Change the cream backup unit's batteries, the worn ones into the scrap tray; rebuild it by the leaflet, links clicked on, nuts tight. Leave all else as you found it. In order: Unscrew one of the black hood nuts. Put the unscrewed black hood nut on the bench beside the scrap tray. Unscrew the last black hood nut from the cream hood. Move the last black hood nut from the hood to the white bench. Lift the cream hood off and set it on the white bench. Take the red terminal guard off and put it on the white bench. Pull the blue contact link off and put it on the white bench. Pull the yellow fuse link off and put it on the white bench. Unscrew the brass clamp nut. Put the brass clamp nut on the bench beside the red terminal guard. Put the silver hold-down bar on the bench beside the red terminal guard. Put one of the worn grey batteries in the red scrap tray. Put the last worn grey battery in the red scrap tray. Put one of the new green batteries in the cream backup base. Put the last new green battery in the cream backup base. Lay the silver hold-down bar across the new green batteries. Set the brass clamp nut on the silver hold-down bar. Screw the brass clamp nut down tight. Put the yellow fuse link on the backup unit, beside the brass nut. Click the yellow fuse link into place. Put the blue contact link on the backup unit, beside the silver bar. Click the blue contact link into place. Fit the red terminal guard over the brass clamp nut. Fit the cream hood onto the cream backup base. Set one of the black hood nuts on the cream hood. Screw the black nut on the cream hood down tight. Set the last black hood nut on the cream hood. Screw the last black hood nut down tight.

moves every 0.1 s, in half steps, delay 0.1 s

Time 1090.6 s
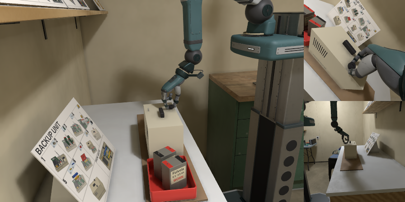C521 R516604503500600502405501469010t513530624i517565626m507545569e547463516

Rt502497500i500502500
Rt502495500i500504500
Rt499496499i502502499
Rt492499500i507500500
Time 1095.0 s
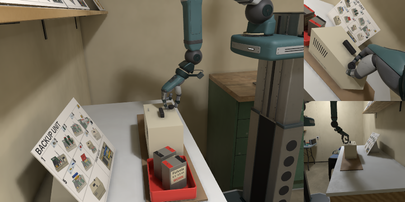C521 R516604503500600502405501469016t517525624i515568626m507545570e547463516

Rt485507500i514493500
Rt492508500i507492500
Rt502511499i499490498
Rt509513499i494488497
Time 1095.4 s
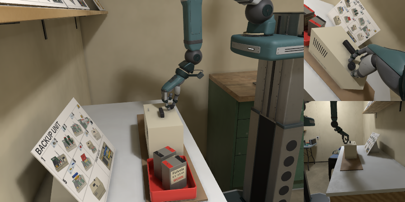C521 R516604503500600502405501469007t500531624i531562626m507545570e547463516

Rt510512498i493487496
Rt511507499i494490497
Ri494490497
Rt511507498i493490496
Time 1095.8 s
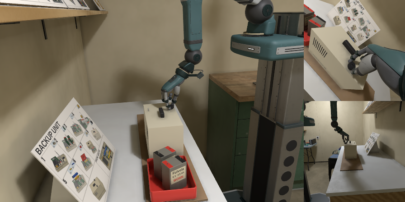C521 R516604503500600502405501469001t503536624i529560626m507545570e547463516

Rt512508498i493490496
Rt512509497i493489496
Rt513511496i494488495
Rt512512496i495487496
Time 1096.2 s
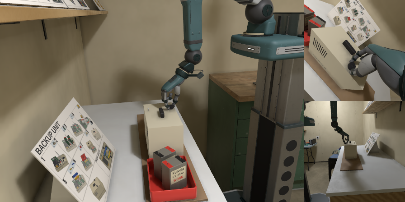C521 R516604503500600502405501469007t507532624i523563626m507545570e547463516

Rt511513496i497487496
hold
Rt503497500i498501500
Rt501495500i498504500
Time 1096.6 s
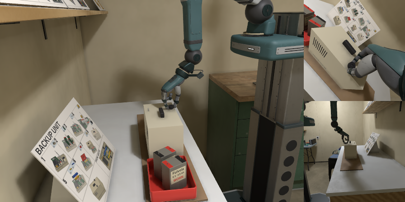C521 R516604503500600502405501469009t516530624i516565626m507545570e547463516

Rt499495499i500504499
Rt493498499i506502499
Rt487502500i512498500
Rt484506500i514494500
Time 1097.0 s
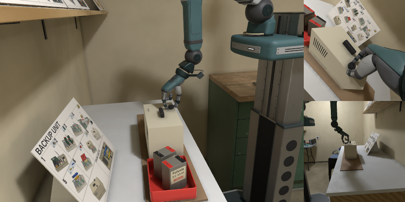C521 R516604503500600502405501469016t515526624i517568625m507545570e547463516

Rt489508500i510492500
Rt498509500i502491499
Rt507512499i496488497
Rt510513498i493487496
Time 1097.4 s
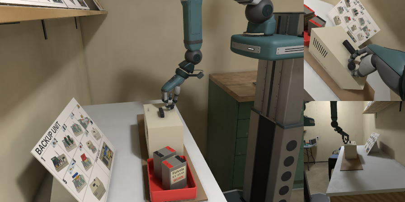C521 R516604503500600502405501469005t500533624i530561626m507545570e547463516

Rt510507499i494490497
Rt510506499
Rt510506499i494491497
Rt511508498i494490496
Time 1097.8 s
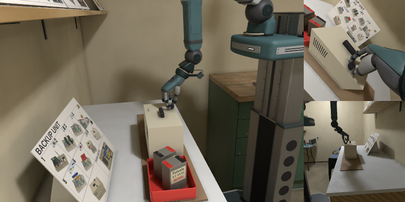C521 R516604503500600502405501469002t504535624i528560626m507545570e547463516

Rt511509497i493490496
Rt512510496i494489495
Rt511511496i494488496
Rt510512496i496487496
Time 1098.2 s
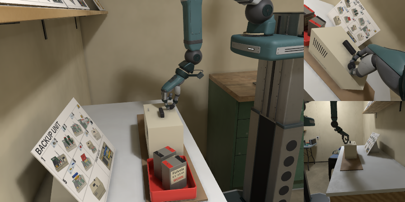C521 R516604503500600502405501469007t510532624i522563626m507545570e547463516

hold
Rt503498500i498501500
Rt502495500i498504500
Rt501495500
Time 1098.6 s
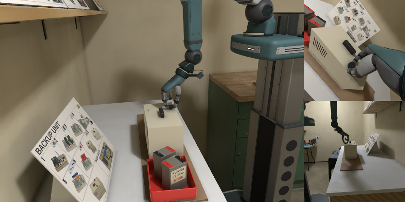C521 R516604503500600502405501469010t516530624i516565626m507545570e547463516

Rt496497499i503503499
Rt489500500i510500500
Rt485505500i515496500
Rt486507500i513493500
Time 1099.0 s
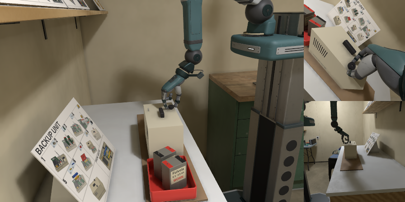C521 R516604503500600502405501469016t512526624i519568626m507545570e547463516

Rt494509500i505491499
Rt503511499i497489498
Rt509513498i493487496
Rt511508499i494490497
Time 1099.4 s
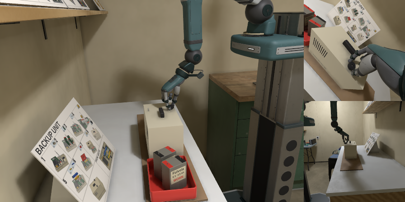C521 R516604503500600502405501469002t501535624i530560625m507545570e547463516

hold
Rt511507499i495491497
Rt511507498i494490496
Rt511508497i493490496
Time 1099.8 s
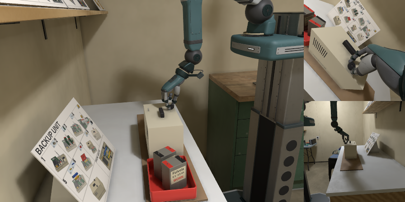C521 R516604503500600502405501469002t504535624i527560626m507545570e547463516

Rt512509497i493489496
Rt512510496i494489495
Rt511512496i495488496
Rt510513496
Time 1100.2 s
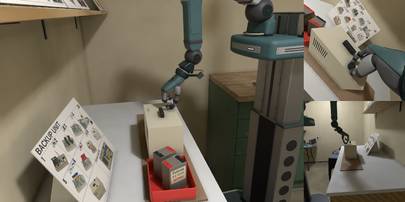C521 R516604503500600502405501469008t510531624i520563626m507545570e547463516

Rt505500500i498500500
Rt503497500i499502500
Rt502495500i499504500
Rt499496499i501503499
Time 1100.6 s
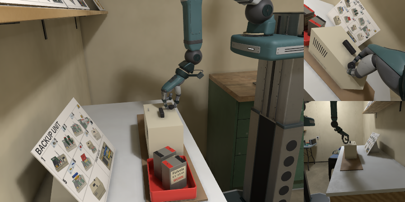C521 R516604503500600502405501469012t516528625i515566626m507545570e547463516

Rt492499500i508501500
Rt485503500i513497500
Rt484507500i514493500
Rt491508499i509492499
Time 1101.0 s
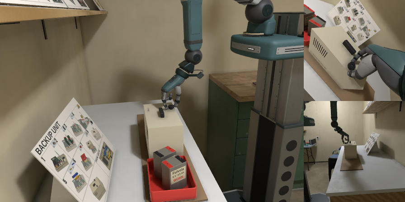C521 R516604503500600502405501469016t509526624i523568626m507545570e547463516

Rt501510499i501490498
Rt508512499i495488497
Rt510513499i493487497
Rt510508499i493490497
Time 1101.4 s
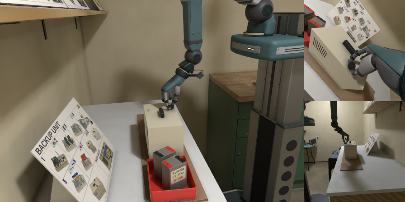C521 R516604503500600502405501469002t502535624i530559625m507545570e547463516

Rt510507499
Rt511508498i493490496
Rt511508498i493490496
Rt512509497i493489496
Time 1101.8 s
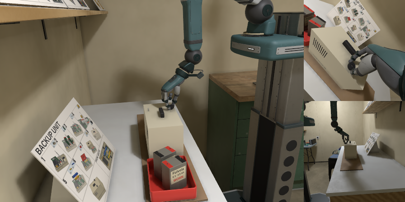C521 R516604503500600502405501469004t504534624i527561626m507545570e547463516

Rt513511496i494488495
Rt512512496i495487495
Rt510513496
Ri499486496
